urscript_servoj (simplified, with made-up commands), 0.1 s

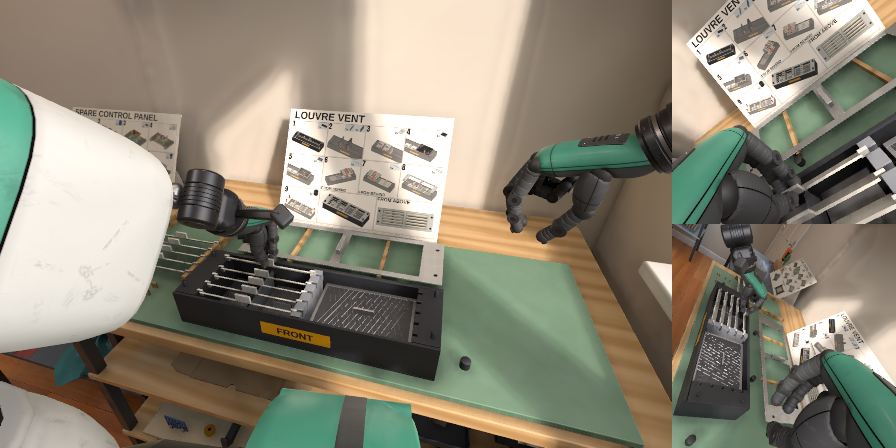R joints 108 93 -64 95 129 -88 -44, 426 -403 262, 11 15 -98, 54 82 19, 15, tips 15 32 124, 23 61 125, 6 62 125, -10 41 66, -21 39 60. L joints 122 28 -103 113 61 -74 86, 526 -12 104, 10 0 -99, -99 11 -10, 0, tips 15 -39 125, 24 -52 126, 6 -53 125, -10 -42 56, -22 -42 51. Torso joints 178. Base. Camera 24 -216 499, 84 12 -52, 14 -99 -1
right: servoj([1.8776, 1.6185, -1.1184, 1.6648, 2.2552, -1.5408, -0.7634])
right: rq_move(216)
right: set_thumb([0.015, 0.032, 0.124])
right: set_index([0.023, 0.061, 0.125])
right: set_middle([0.006, 0.062, 0.125])
right: set_ring([-0.010, 0.041, 0.066])
right: set_little([-0.021, 0.039, 0.060])
left: servoj([2.1210, 0.4862, -1.7905, 1.9653, 1.0686, -1.2871, 1.4931])
left: rq_move(255)
left: set_thumb([0.015, -0.039, 0.125])
left: set_index([0.024, -0.052, 0.126])
left: set_middle([0.006, -0.053, 0.125])
left: set_ring([-0.010, -0.042, 0.056])
left: set_little([-0.022, -0.042, 0.051])
set_torso([0.178])
set_base([0.000, 0.000, 0.0000])

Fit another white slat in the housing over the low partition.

right: rq_move(215)
right: set_thumb([0.015, 0.031, 0.124])
right: set_little([-0.022, 0.039, 0.059])
left: servoj([2.1080, 0.4842, -1.7991, 1.9666, 1.0505, -1.2816, 1.5036])
left: rq_move(253)
left: set_thumb([0.017, -0.054, 0.119])
left: set_index([0.022, -0.044, 0.123])
left: set_middle([0.005, -0.047, 0.122])
left: set_ring([-0.011, -0.043, 0.056])
left: set_little([-0.021, -0.041, 0.052])
set_base([0.000, 0.000, 0.0001])
